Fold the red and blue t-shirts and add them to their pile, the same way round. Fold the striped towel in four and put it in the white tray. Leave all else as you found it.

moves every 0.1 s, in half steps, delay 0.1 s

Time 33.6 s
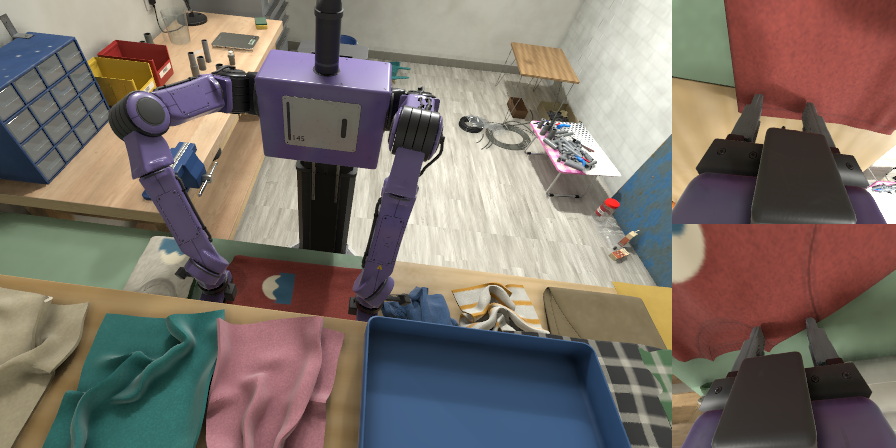C549 R439724358500600499488499401061e408607407 L533724349500600500512500599058e546596389

R500502500 L500502500
R500506500 L500504500
R500508500 L500506500
R500508500 L500506500
R500508500 L500506500
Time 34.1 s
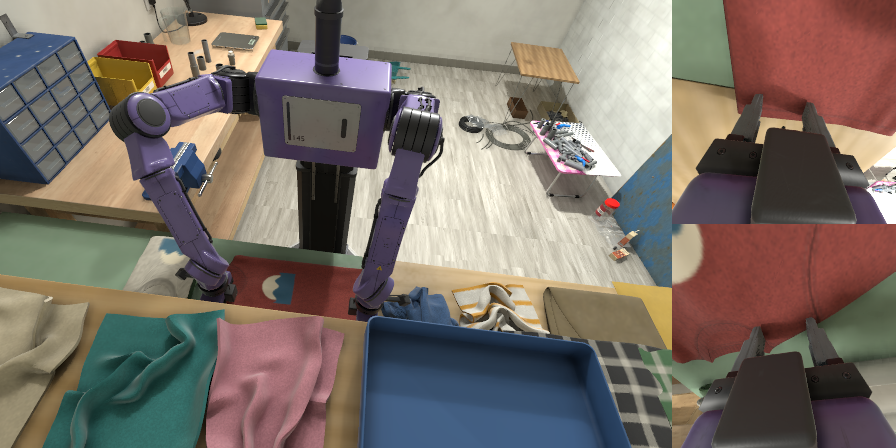C549 R439725358500600499488499401061e408608406 L533725349500600500512500599058e546597389

R500508500 L500506500
R500508500 L500508500
R500508500500500500492 L500508500500500500493
R500508503 L500508503
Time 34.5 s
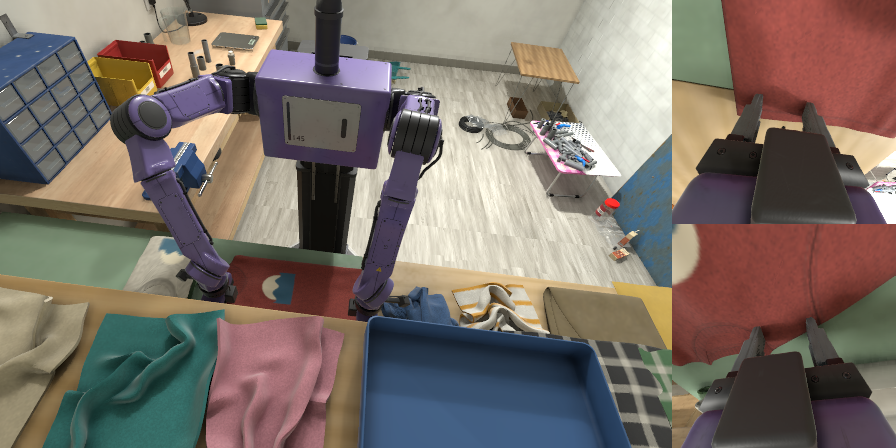C549 R439726358500600499488499401061e409609406 L533726349500600500512500599058e546598389

R501508504500500500492 L501508504500500500493
R500508506 L501506507
R500506506500500500497 L501506507500500500496
R501506507 L501506510
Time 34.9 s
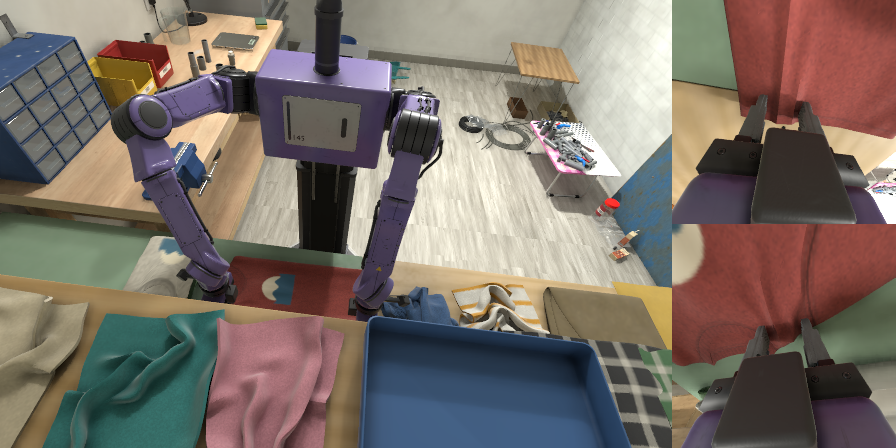C549 R439726359500600500488500401045e409609406 L533726350500600500512500599043e546598389

R501508507500500500494 L501508507500500500495
R501506507 L500506508
R500506506500500500496 L501506507501500499496
R501506507 L501506510
